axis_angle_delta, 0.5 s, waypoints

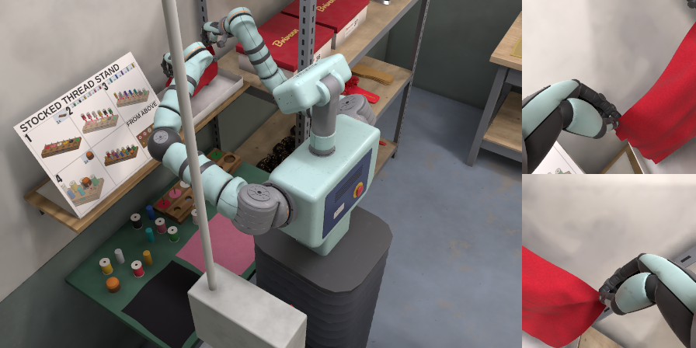R 612 -233 586, 35 -2 -94, 93 -6 35, 0, tips 12 39 102, 16 46 105, 3 45 103. L 591 -39 580, 35 -3 -94, -93 7 -35, 0, tips 12 -40 102, 19 -45 105, 4 -44 105. Base. Camera -525 885 1544, 45 -55 -71, -79 -62 -2

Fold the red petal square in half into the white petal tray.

right position: -1.0 -0.1 -1.0; rotation: 0.23 0.97 0.04 1.1; thumb: 0.3 1.5 -0.7; index: 0.0 -1.4 -0.6; middle: 0.0 -0.4 -0.2
left position: -1.0 -0.1 -1.0; rotation: 0.22 0.97 0.03 0.6; gripper: 0.0; thumb: 0.4 -1.7 -0.9; index: -0.2 1.3 -0.6; middle: 0.0 0.5 -0.3
base: 0.0 0.0 0.0
